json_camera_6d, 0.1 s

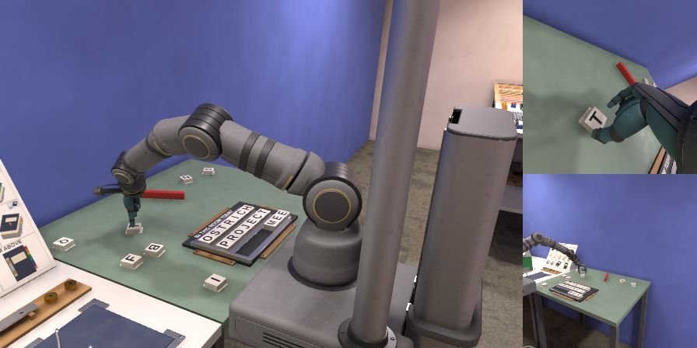R -356 122 1183, -3 93 36, -16 -36 92, 30, tips 13 10 105, 13 69 106, 5 36 62. Base. Camera 587, 3 -93 -35
{"arm": {"position": [-0.356, 0.122, 1.183], "rotation": [-0.986, 0.027, -0.162, -0.161, -0.356, 0.921], "gripper": 0.030, "thumb": [0.013, 0.010, 0.105], "index": [0.013, 0.069, 0.106], "middle": [0.005, 0.036, 0.062]}, "base": [0.000, 0.000, 0.000]}

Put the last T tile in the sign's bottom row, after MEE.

{"arm": {"position": [-0.356, 0.141, 1.191], "rotation": [-0.986, 0.026, -0.164, -0.162, -0.356, 0.920], "gripper": 0.026, "thumb": [0.013, 0.014, 0.105], "index": [0.013, 0.065, 0.106], "middle": [0.005, 0.036, 0.062]}, "base": [0.000, 0.000, 0.000]}
